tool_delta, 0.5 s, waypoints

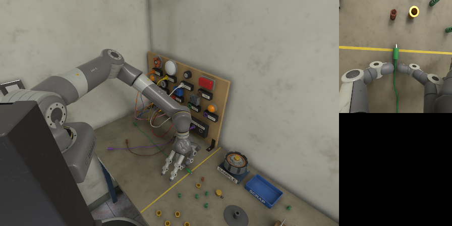R 83 777 625, 9 96 -25, -73 -10 -67, 6, tips 0 -16 158, 30 125 157, 0 13 160, -30 124 157. Base. Camera 798, 0 58 82, 100 0 0

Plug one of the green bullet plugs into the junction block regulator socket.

R503499517500498500501t500500499i500500500m500500500r500500500
